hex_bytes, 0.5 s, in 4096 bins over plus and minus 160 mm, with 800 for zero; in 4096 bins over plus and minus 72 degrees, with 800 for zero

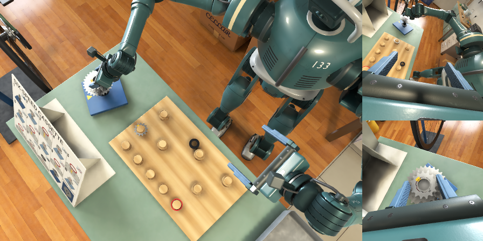R -307 935 489, -64 76 14, 23 1 97, 61. L 174 635 148, -49 53 70, 66 -30 69, 110. Base. Camera 1084, 2 95 32, 100 -2 0

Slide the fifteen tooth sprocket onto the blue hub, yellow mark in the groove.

8017FE8138008008008C6800800800800800800000800800800
